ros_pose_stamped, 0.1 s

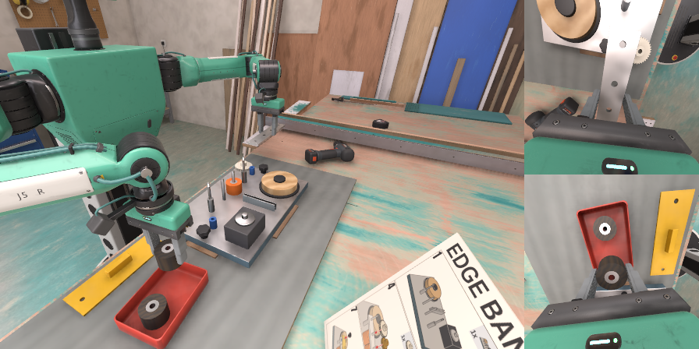R 555 -261 926, 0 1 -100, -99 -12 0, 51. L 473 319 968, 0 0 -100, -100 0 0, 43. Base. Camera 891 -487 1317, -41 75 -51, 88 48 -1
right_pose: {position: {x: 0.5549, y: -0.2614, z: 0.9255}, orientation: {x: -0.747, y: 0.665, z: 0.003, w: 0.002}}
right_gripper: {position: 0.0512}
left_pose: {position: {x: 0.4734, y: 0.3190, z: 0.9679}, orientation: {x: 0.707, y: -0.707, z: -0.001, w: 0.000}}
left_gripper: {position: 0.0434}
base: {forward: 0.0000, left: 0.0000, turn_left: 0.000}

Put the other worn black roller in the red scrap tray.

right_pose: {position: {x: 0.5562, y: -0.2645, z: 0.9019}, orientation: {x: -0.749, y: 0.662, z: 0.004, w: 0.000}}
right_gripper: {position: 0.0413}
left_pose: {position: {x: 0.4732, y: 0.3193, z: 0.9684}, orientation: {x: 0.707, y: -0.707, z: -0.001, w: 0.001}}
left_gripper: {position: 0.0335}
